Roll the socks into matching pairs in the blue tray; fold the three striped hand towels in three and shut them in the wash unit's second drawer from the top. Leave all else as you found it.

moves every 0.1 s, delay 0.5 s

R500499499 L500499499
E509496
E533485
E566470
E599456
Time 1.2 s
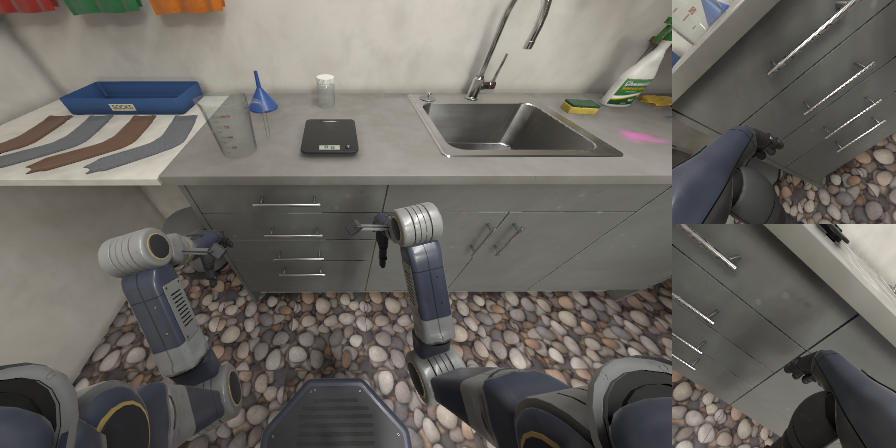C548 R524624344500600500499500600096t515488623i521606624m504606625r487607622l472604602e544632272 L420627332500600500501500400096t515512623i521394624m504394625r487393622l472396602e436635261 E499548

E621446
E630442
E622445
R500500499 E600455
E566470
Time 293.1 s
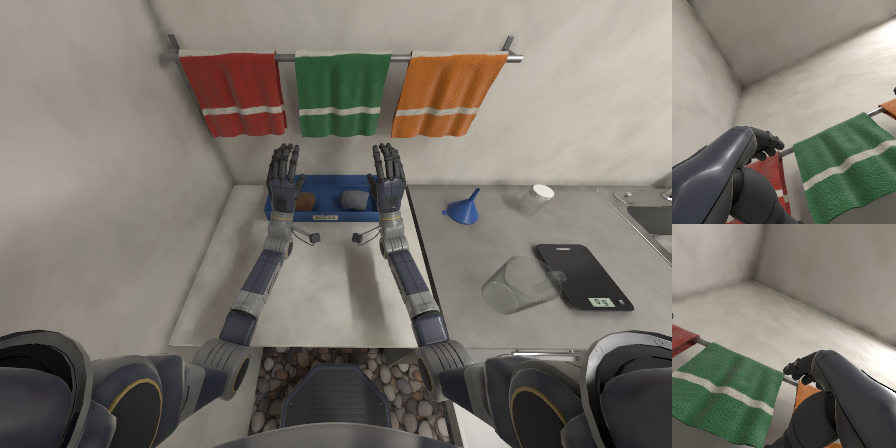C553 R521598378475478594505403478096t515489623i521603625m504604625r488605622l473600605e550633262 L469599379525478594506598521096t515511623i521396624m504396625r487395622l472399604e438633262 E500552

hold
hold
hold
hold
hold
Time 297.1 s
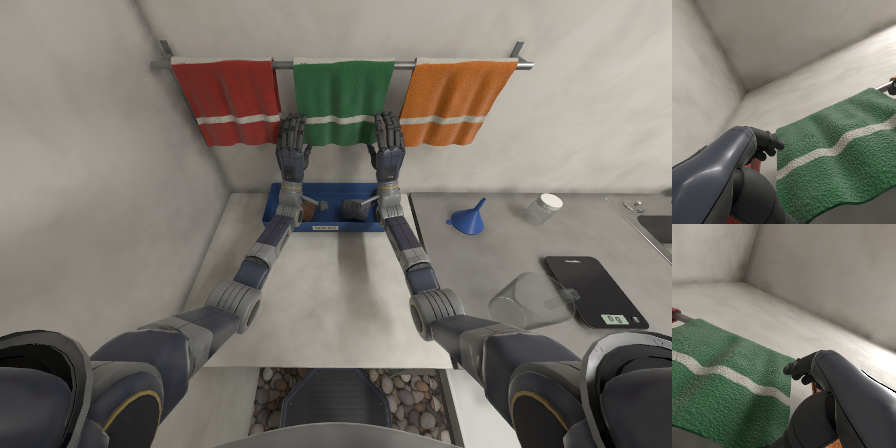C552 R521586398476466591509406467096t515489623i521603625m504604625r488605622l473600605e547623287 L473587400524466591509594533096t515511623i521396624m504396625r487395622l472399604e442620290 E500552

hold
hold
hold
R500501499 L500501498
R500503499 L500503498
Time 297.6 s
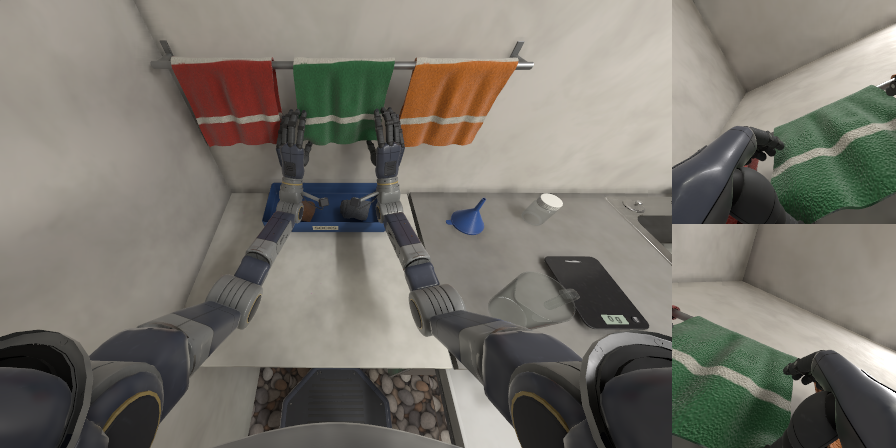C552 R521584399476466591509406467096t515489623i521603625m504604625r488605622l473600605e547622288 L474586401524466591509594533096t515511623i521396624m504396625r487395622l472399604e442619291 E500552

R500504498 L500504499
R500504498 L500504499
hold
hold
hold
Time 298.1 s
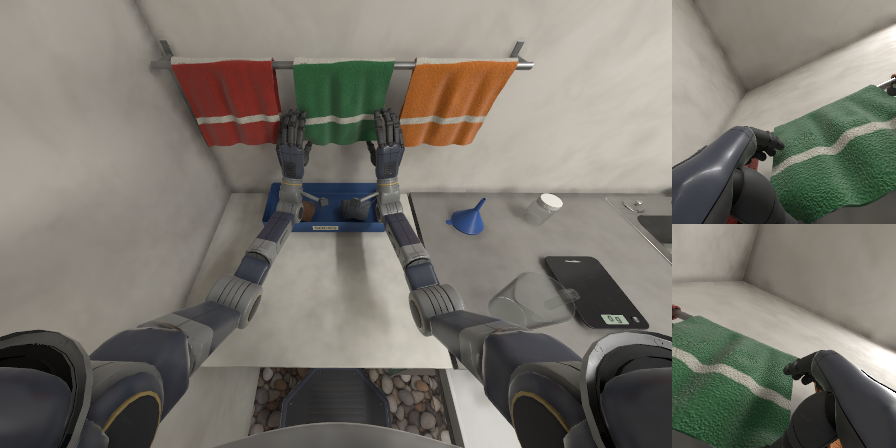C552 R521585399476466591509406467096t515489623i521603625m504604625r488605622l473600605e547622288 L473587401524466591509594533096t515511623i521396624m504396625r487395622l472399604e442619291 E500552

hold
hold
hold
hold
R500498498
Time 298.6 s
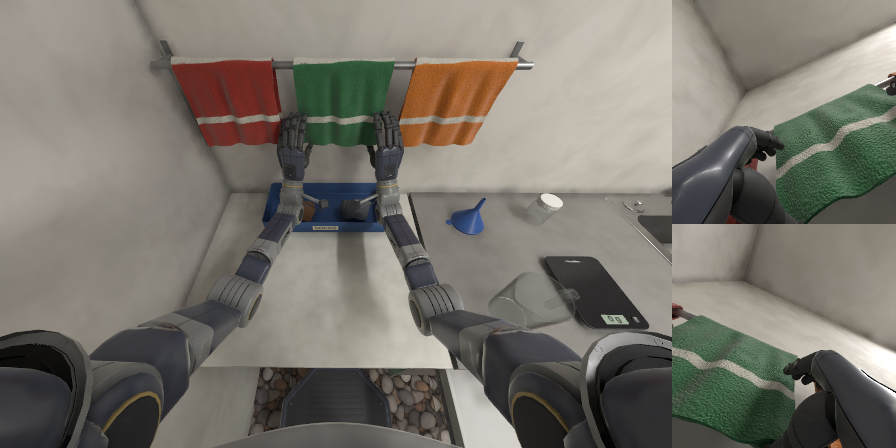C552 R521587399476466591509406467096t515489623i521603625m504604625r488605622l473600605e547622288 L474588401524466591509594533096t515511623i521396624m504396625r487395622l472399604e442619292 E500552

hold
hold
hold
hold
hold
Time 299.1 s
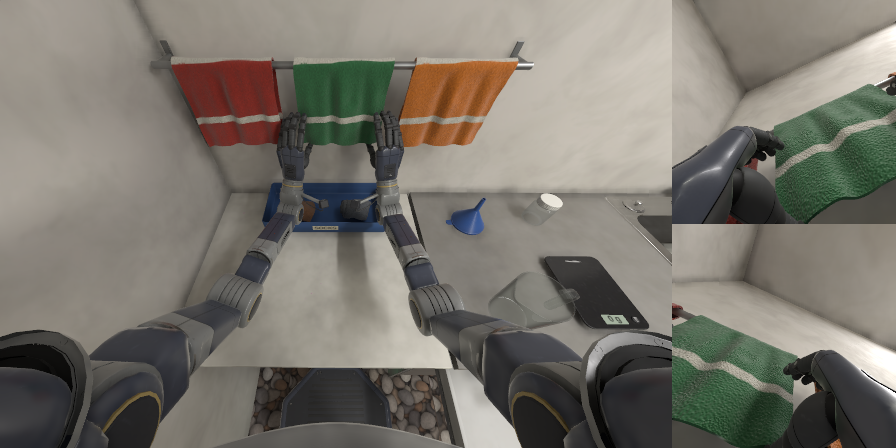C552 R521586399476466591509406467096t515489623i521603625m504604625r488605622l473600605e547622288 L473588401524466591509594533096t515511623i521396624m504396625r487395622l472399604e442619292 E500552

hold
hold
hold
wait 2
L499500498
L499502498
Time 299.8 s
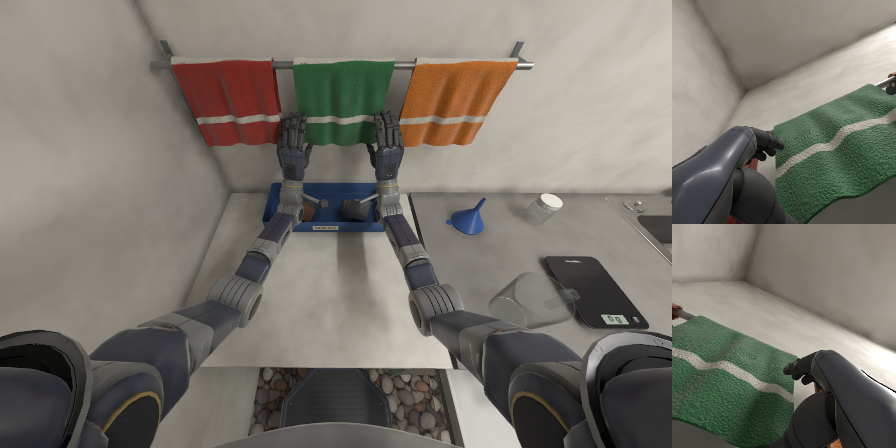C552 R521586399476466591509406467096t515489623i521603625m504604625r488605622l473600605e547622288 L473588401524466591509594533096t515511623i521396624m504396625r487395622l472399604e442619292 E500552

L499502500
L499501502
L499499503
L500498503
L500498502
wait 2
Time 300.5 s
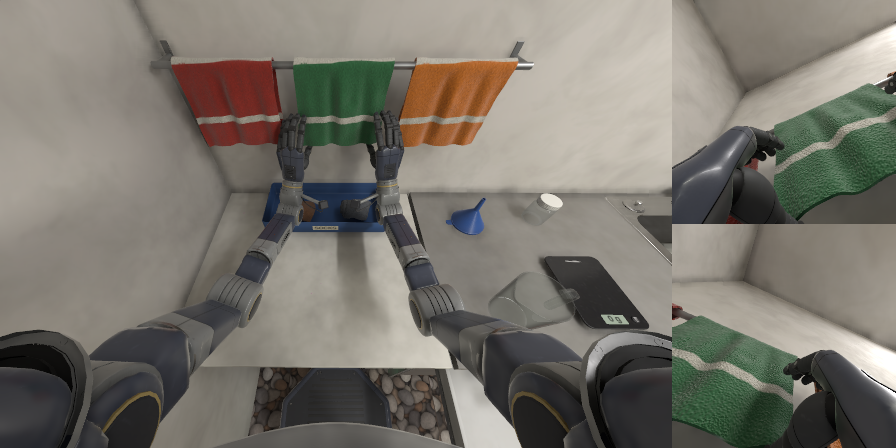C552 R521586399476466591509406467096t515489623i521603625m504604625r488605622l473600605e547622288 L473589401524466591509594533096t515511623i521396624m504396625r487395622l472399604e442619292 E500552

hold
R500500499t500508501i500496500m500494500r500495500l500494503 Lt500492501i500509501m500506500r500505500l500505503
R500500500t500514501i500490500m500488500r500489500l500488505 L500499499t500486501i500515501m500512500r500511500l500510505
Rt500513500m500488500r500489500l500489504 L500498499t500487500i500514500m500512500r500511500l500511504
Rt500510500i500494499m500488500r500489500l500489502 Lt500490500i500512500m500512500r500511500l500511502
